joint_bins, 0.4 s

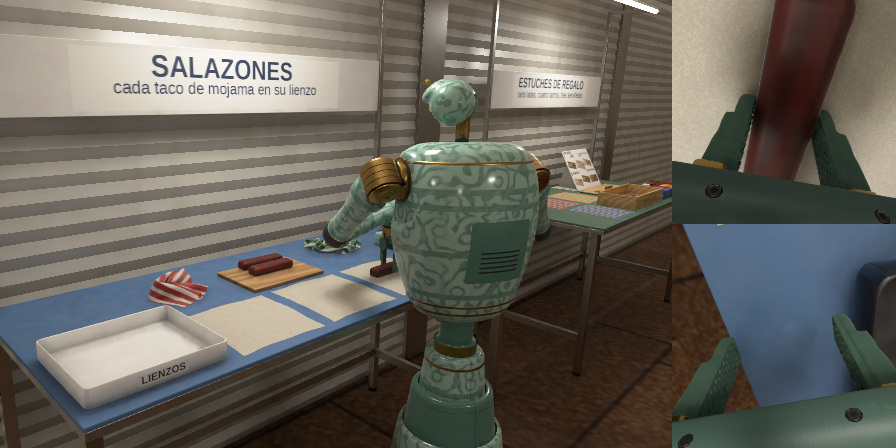R joints 32 39 -31 122 160 163 43, 374 -241 100, -1 0 -100, 92 39 -1, 72. L joints 52 11 -67 91 90 -125 44, 415 16 22, 1 1 -100, -92 -39 -1, 44. Torso joints 402. Base. Camera -1288 900 643, 90 -36 -24, -36 -93 2

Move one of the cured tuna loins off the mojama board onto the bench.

128 128 128 128 128 128 128 167 128 128 128 127 128 128 127 135 128 128 128 128
